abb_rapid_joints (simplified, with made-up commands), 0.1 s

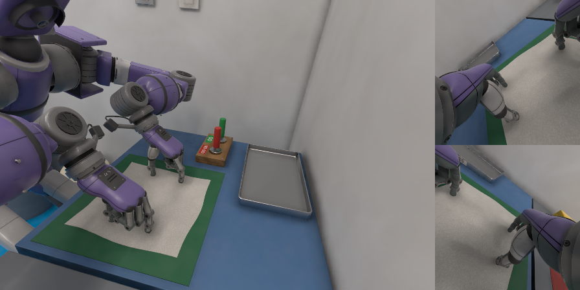R joints 124 53 -96 144 -136 88 -86, 437 -121 18, 0 0 -100, 100 -1 0, 46, tips 15 5 124, 15 89 126, 6 43 74, -10 40 66. L joints 112 37 -85 138 42 -100 94, 439 53 17, 0 0 -100, -100 1 0, 46, tips 15 -5 125, 15 -88 126, 6 -43 75, -10 -40 66. Torso joints 244. Base. Camera 661 -401 397, -17 86 -48, 97 24 9
T_ROB_R: MoveAbsJ [123.8,52.7,-96.3,143.6,-135.5,88.2,-86.1], v10, fine, tool0;
T_ROB_R: g_MoveTo 45.9;
T_ROB_R: Set_thumb [14.8,5.1,124.1];
T_ROB_R: Set_index [14.6,88.6,125.8];
T_ROB_R: Set_middle [6.4,43.4,74.4];
T_ROB_R: Set_ring [-10.0,40.2,65.9];
T_ROB_L: MoveAbsJ [112.4,36.9,-84.9,138.1,42.1,-100.5,93.7], v10, fine, tool0;
T_ROB_L: g_MoveTo 45.8;
T_ROB_L: Set_thumb [15.0,-5.0,124.5];
T_ROB_L: Set_index [14.9,-88.2,125.6];
T_ROB_L: Set_middle [6.2,-43.5,74.5];
T_ROB_L: Set_ring [-9.9,-40.3,66.4];
Set_torso [244.5];
Set_base [0.0,0.0,0.0];

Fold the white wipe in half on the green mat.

T_ROB_R: MoveAbsJ [123.2,52.6,-96.7,143.1,-136.4,87.8,-86.1], v30, fine, tool0;
T_ROB_R: g_MoveTo 46.1;
T_ROB_R: Set_thumb [14.6,4.9,124.9];
T_ROB_R: Set_index [14.6,88.8,125.8];
T_ROB_R: Set_middle [6.4,43.4,74.6];
T_ROB_R: Set_ring [-10.0,40.2,66.0];
T_ROB_L: MoveAbsJ [111.9,36.9,-85.3,137.8,41.5,-100.1,93.7], v20, fine, tool0;
T_ROB_L: g_MoveTo 45.4;
T_ROB_L: Set_thumb [15.0,-5.0,124.2];
T_ROB_L: Set_index [15.1,-88.5,125.0];
T_ROB_L: Set_middle [6.1,-43.7,74.1];
T_ROB_L: Set_ring [-9.9,-41.0,66.0];
Set_base [-0.1,-0.1,0.0];
